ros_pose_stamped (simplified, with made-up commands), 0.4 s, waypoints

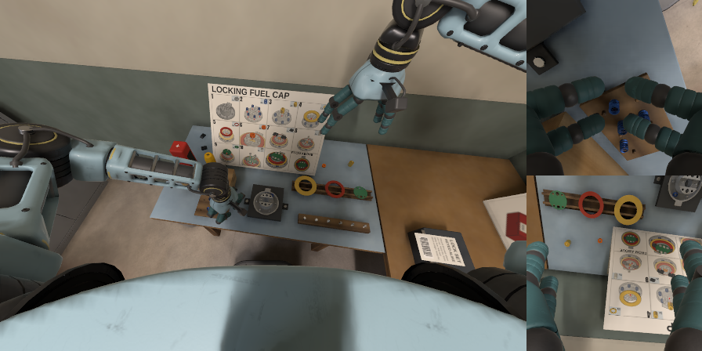R 428 -204 337, 0 0 -100, 0 100 0, 112, tips 19 -66 131, 19 66 131, -19 66 131, -19 -66 131. L 336 122 19, 0 0 -100, -79 61 0, 14, tips 19 15 109, 19 -15 109, -19 -16 109, -19 16 109. Base. Head 0 60. Camera 120 0 634, 50 0 -87, 0 -100 0
right_pose: {position: {x: 0.4283, y: -0.2045, z: 0.3372}, orientation: {x: 0.000, y: -1.000, z: 0.000, w: 0.001}}
right_gripper: {position: 0.1117}
right_thumb: {thumb_x: 0.0186, thumb_y: -0.0659, thumb_z: 0.1311}
right_index: {index_x: 0.0186, index_y: 0.0657, index_z: 0.1312}
right_middle: {middle_x: -0.0186, middle_y: 0.0657, middle_z: 0.1312}
right_ring: {ring_x: -0.0186, ring_y: -0.0657, ring_z: 0.1312}
left_pose: {position: {x: 0.3356, y: 0.1221, z: 0.0194}, orientation: {x: -0.440, y: 0.898, z: 0.001, w: 0.001}}
left_gripper: {position: 0.0143}
left_thumb: {thumb_x: 0.0186, thumb_y: 0.0154, thumb_z: 0.1094}
left_index: {index_x: 0.0186, index_y: -0.0151, index_z: 0.1092}
left_middle: {middle_x: -0.0186, middle_y: -0.0157, middle_z: 0.1090}
left_ring: {ring_x: -0.0186, ring_y: 0.0156, ring_z: 0.1092}
base: {forward: 0.0000, left: 0.0000, turn_left: 0.000}
head: {pan: -0.001, tilt: 1.046}

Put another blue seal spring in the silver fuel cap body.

right_pose: {position: {x: 0.4284, y: -0.2044, z: 0.3372}, orientation: {x: 0.000, y: -1.000, z: 0.000, w: 0.001}}
right_thumb: {thumb_x: 0.0186, thumb_y: -0.0658, thumb_z: 0.1312}
left_pose: {position: {x: 0.3358, y: 0.1215, z: 0.0087}, orientation: {x: -0.438, y: 0.899, z: 0.001, w: 0.001}}
left_gripper: {position: 0.0144}
left_index: {index_x: 0.0186, index_y: -0.0153, index_z: 0.1086}
left_middle: {middle_x: -0.0186, middle_y: -0.0152, middle_z: 0.1092}
left_ring: {ring_x: -0.0186, ring_y: 0.0157, ring_z: 0.1091}
base: {forward: 0.0001, left: -0.0001, turn_left: 0.000}
